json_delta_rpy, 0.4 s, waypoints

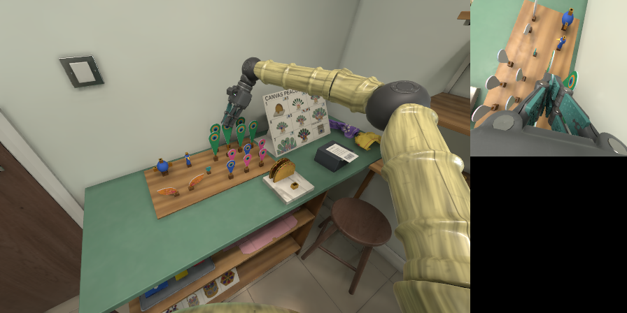R 871 28 195, -24 43 -87, 87 49 1, 2. Base. Head 0 39. Camera 136 -1 597, 78 0 -63, 0 -100 0

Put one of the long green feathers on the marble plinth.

{"arm": {"position": {"x": -48.8, "y": 2.5, "z": 60.0}, "rotation": {"roll": -10.9, "pitch": -5.8, "yaw": 0.4}, "grip": 0.00}}
